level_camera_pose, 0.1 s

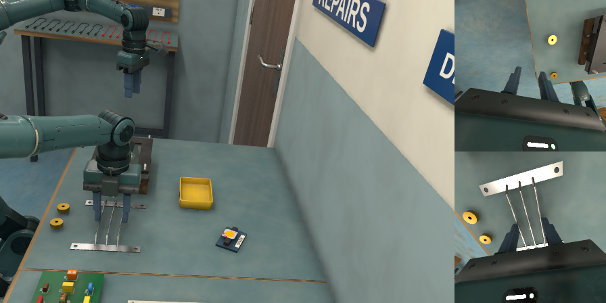R -173 596 806, -1 100 -1, 100 1 8, 47. L -219 482 1268, 0 100 -1, -31 -1 -95, 36. Base. Camera 623, 6 45 89, 99 -13 0
R457649452499600499600501508047 L445621567500600499469499405036 B500500500

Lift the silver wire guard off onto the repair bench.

R457650452499600499600501508064
